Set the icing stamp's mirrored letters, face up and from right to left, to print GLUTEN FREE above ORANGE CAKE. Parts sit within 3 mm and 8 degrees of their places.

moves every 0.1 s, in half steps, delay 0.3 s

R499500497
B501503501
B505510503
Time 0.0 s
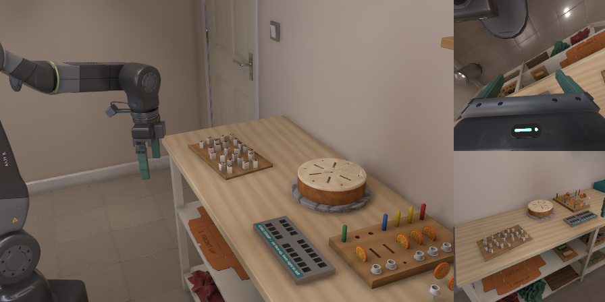C525 R445637521500600500509500600110e376547468

B510520506
B515530508
B519539511
R502500504 B523546513
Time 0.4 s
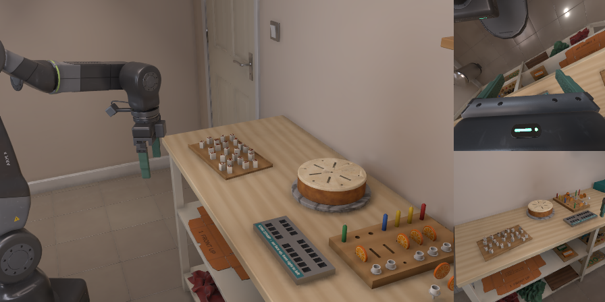C525 R447637525500600500508500600110e378547472

B526552515
B528557516
B529560517
B530561517
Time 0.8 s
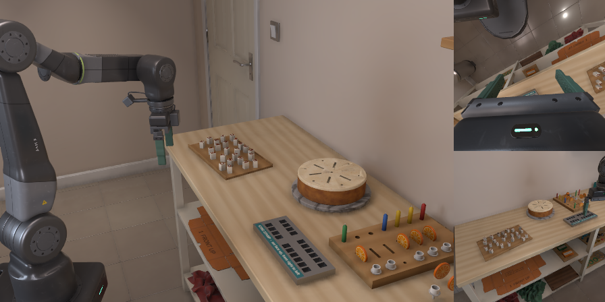C525 R455637547500600500504500600110e389547491

B529560517
B528557517
B526552515
B523546513
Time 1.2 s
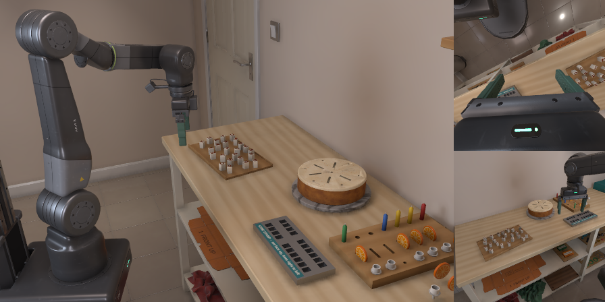C525 R466637577500600500499500600110e402547518

B519540511
B515531509
B511522507
B506511504
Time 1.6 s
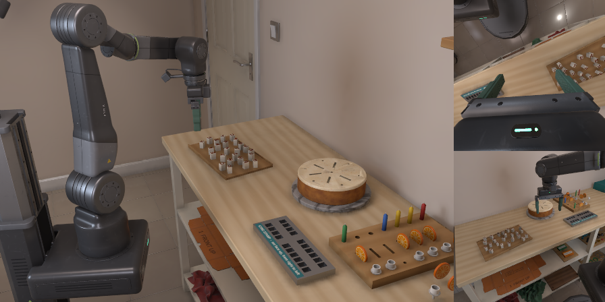C525 R472637601500600500495500600110e411547539

hold
hold
hold
hold
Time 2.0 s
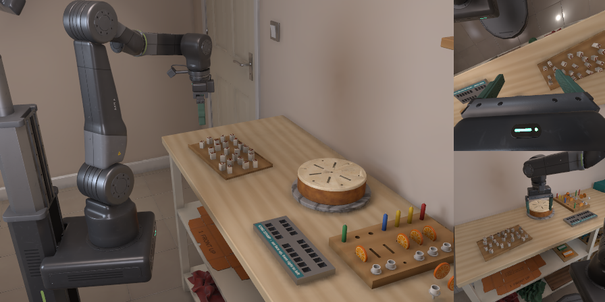C525 R474637608500600500494500600110e413547546

hold
hold
hold
R516510516500498500460
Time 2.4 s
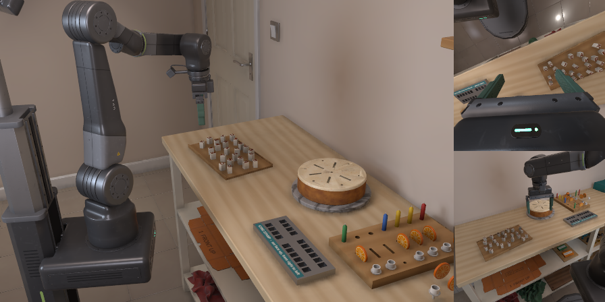C525 R474637608500600500494500600110e413547546

R534524537500492500460
R553540558500482500460
R566548568500474500460
R570556575500470500460
R570560575500468500460
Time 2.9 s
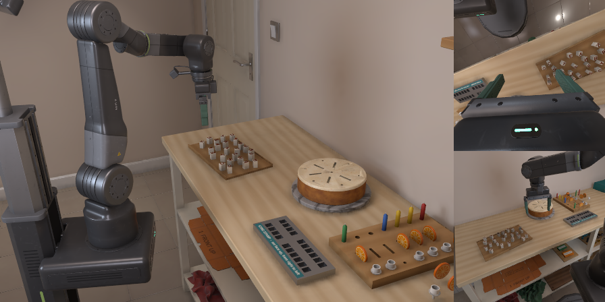C525 R479640613500600500489500599096e420549555

R569562573501468498500
R567564572501468498500
R564570570501468498500
R564576567503468500500
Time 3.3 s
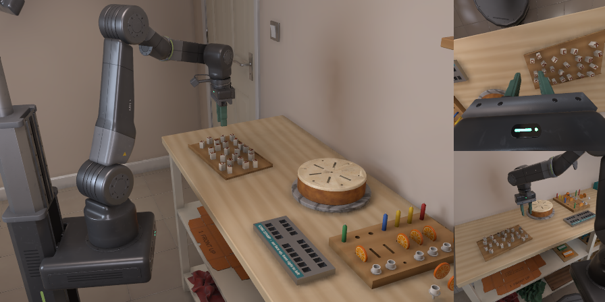C525 R494653630499600499468501595027e435557575

R559580560503468500500
R552584554501470498500
R538582542501474498500
R524574528501478498500
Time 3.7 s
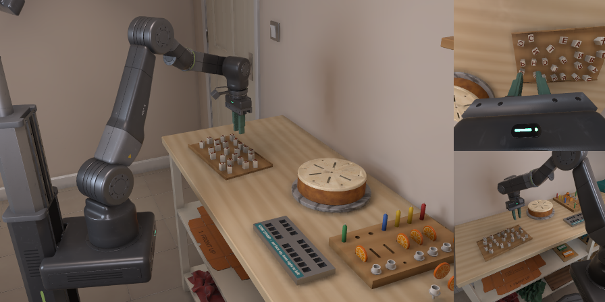C525 R508669645499600500446500584027e448570591

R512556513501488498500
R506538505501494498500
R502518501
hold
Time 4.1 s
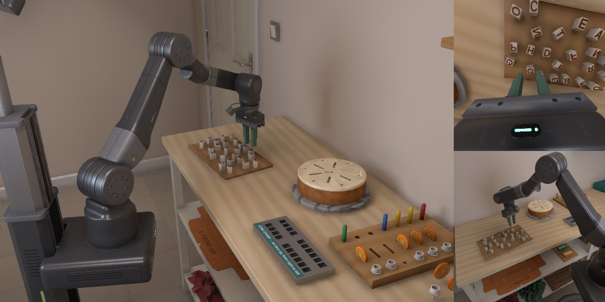C525 R516686653500600499432500573027e456581601

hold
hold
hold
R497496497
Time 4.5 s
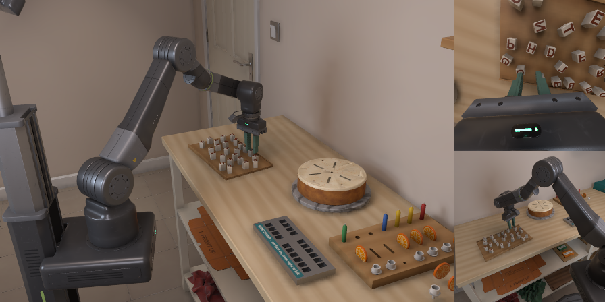C525 R516690653500600500431500572027e457582602

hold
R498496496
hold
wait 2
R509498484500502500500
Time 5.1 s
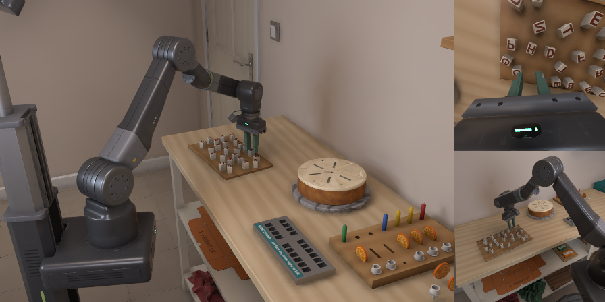C525 R516689653500600500431500572027e456582601

R520498470500504500500
R521498468
R514500478
R506500487
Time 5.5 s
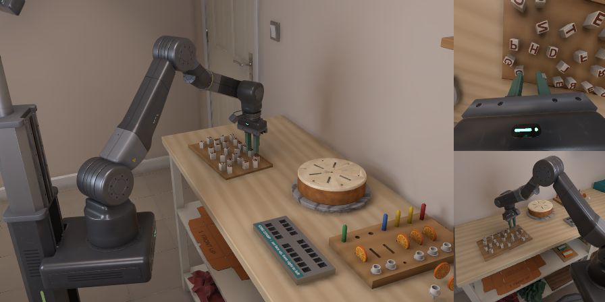C525 R518689650500600500432500573027e458581600

hold
hold
hold
R497510497
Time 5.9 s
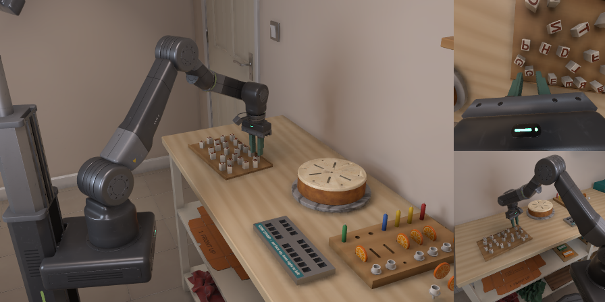C525 R521690647500600500432500574027e459581599

R496522499
R496526499
R498520499500500500486
R498512499
hold
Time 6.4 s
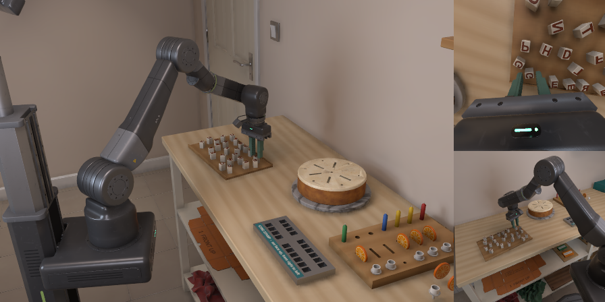C525 R520694647500600500432500574027e460583600

hold
hold
hold
R500498497500500500493
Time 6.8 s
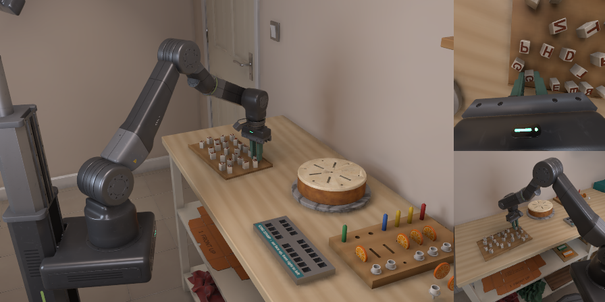C525 R520695647500600500432500574019e460584600

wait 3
R497476497
R498454496
R502448486
R506458468
R512470437500494500500
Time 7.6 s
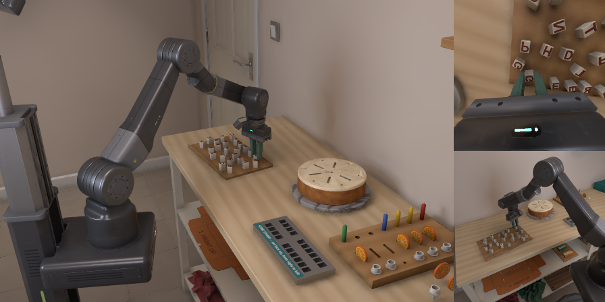C525 R520691647500600500432500574019e459581599

R519476406500486500500
R523482386500478500500
R524484379500472500500
R523488376500470500500
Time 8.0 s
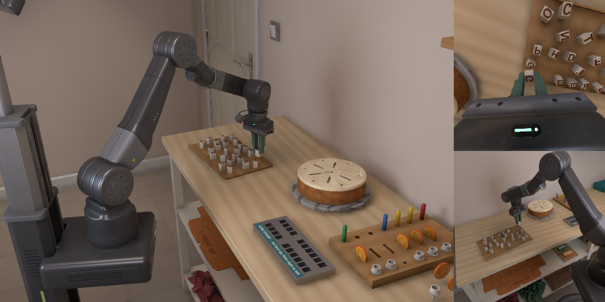C525 R523684635500600500429500570019e459575591

R525490374500472500500
R526492376498472499500
R526494376498470499500
R523494376498470499500
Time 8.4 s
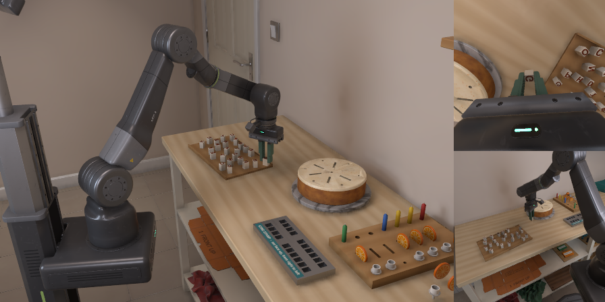C525 R528682609500600501416499554019e460568577

R523496376500470500500
R525496377499470502500
R526498376497470500500
R526498376498470499500
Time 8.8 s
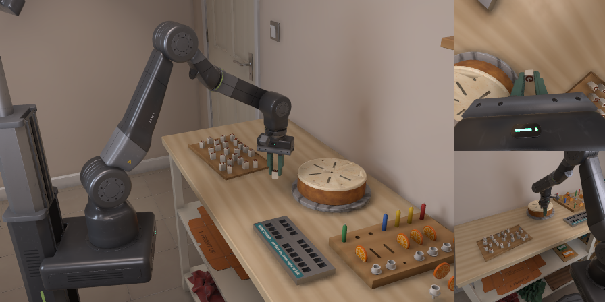C525 R534681582500600501406500534019e462565565

R523500376498472499500
R525500377498472499500
R525502377500470500500
R525504377500470500500
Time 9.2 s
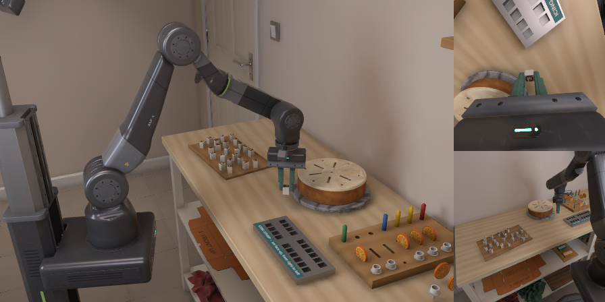C525 R539681556500600500401500513019e466565553

R525504377498470499500
R526504378498470499500
R524508379498470499500
R524510379498472499500
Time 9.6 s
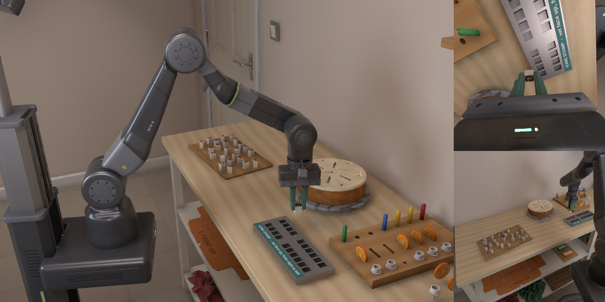C525 R545682529500600500400500491019e472567541

R524512384500474500500
R521514400499480502500
R514516421497488500500
R508516450
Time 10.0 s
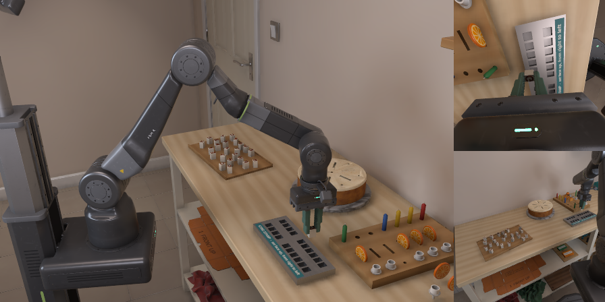C525 R550684503500600500405500470019e478573529

R505516473
R502510488
hold
hold
